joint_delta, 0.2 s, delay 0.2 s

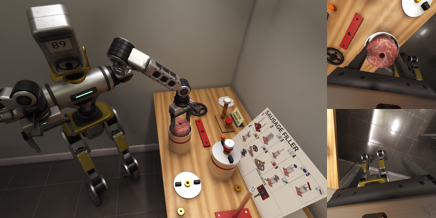R joints 137 50 -99 122 -51 97 -108, 296 -171 363, 0 0 -100, 0 -100 0, 110. L joints 139 -16 140 114 -130 -51 115, 382 346 202, 1 0 -100, -6 -100 0, 80. Torso joints 382. Base. Camera 867 -110 891, -60 43 -67, 60 80 -1

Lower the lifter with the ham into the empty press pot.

R499502499503499498501500 L437541544504556587460512 T501 B500500500
